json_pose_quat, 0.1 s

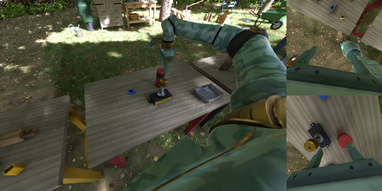R 521 -447 201, 0 0 -100, 89 -46 0, 76. L 333 482 446, 0 0 -100, 0 -100 0, 110. Base. Head -34 49. Camera 155 -44 532, 54 -37 -75, -56 -83 0
{"right": {"position": [0.521, -0.447, 0.201], "rotation": [0.002, 0.855, 0.519, 0.001], "gripper": 0.076}, "left": {"position": [0.333, 0.482, 0.446], "rotation": [0.000, 1.000, 0.000, -0.002], "gripper": 0.110}, "base": [0.000, 0.000, 0.000], "head": [-0.600, 0.851]}

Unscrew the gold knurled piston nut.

{"right": {"position": [0.474, -0.413, 0.198], "rotation": [-0.003, 0.946, 0.324, -0.002]}, "left": {"position": [0.332, 0.482, 0.446]}}
